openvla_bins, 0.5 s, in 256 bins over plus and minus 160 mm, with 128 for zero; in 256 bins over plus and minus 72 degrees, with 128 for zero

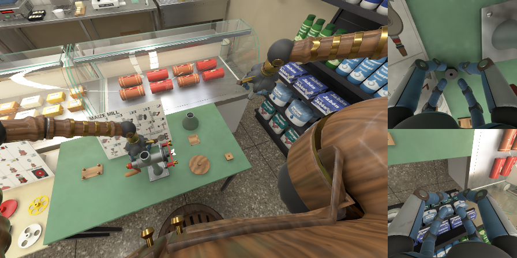R 309 -203 765, 7 17 98, 48 -87 12, 40, tips 0 -30 179, 30 0 179, 0 29 179, -29 0 178. L -322 162 944, 0 57 82, 79 50 -35, 47, tips 0 34 179, 34 0 179, 0 -33 178, -33 0 178. Base. Camera 900, 0 -56 -83

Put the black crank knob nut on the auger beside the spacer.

128 128 128 128 128 128 52 128 128 128 128 128 128 128 128 128 128 128 128 127 130 134 128 128 128 44 128 121 128 121 128 129 128 133 128 133 128 128 128 128 128
